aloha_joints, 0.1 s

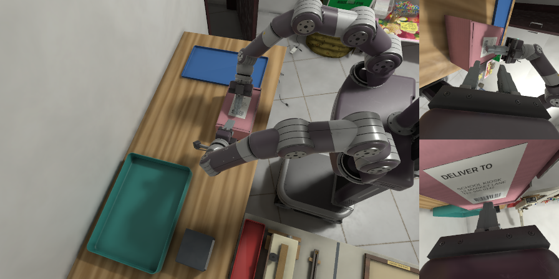R joints -6 49 18 78 -112 -55 44, 518 35 123, -2 76 -65, -100 -2 0, 0. L joints 19 34 45 54 -124 -82 -46, 510 153 191, 0 -86 -50, 1 -50 86, 40. Torso joints 696. Base. Camera 357 572 1056, 22 -37 -90, -94 -32 -11
[0.335, 0.599, 0.789, 0.936, -2.171, -1.429, -0.797, 0.43, -0.113, 0.860, 0.317, 1.360, -1.956, -0.962, 0.763, 0.00, 0.696, 0.000, 0.000, 0.000]

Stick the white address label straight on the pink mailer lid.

[0.335, 0.600, 0.788, 0.935, -2.171, -1.429, -0.797, 0.43, -0.117, 0.881, 0.323, 1.348, -1.942, -0.955, 0.747, 0.00, 0.696, 0.000, 0.000, 0.000]
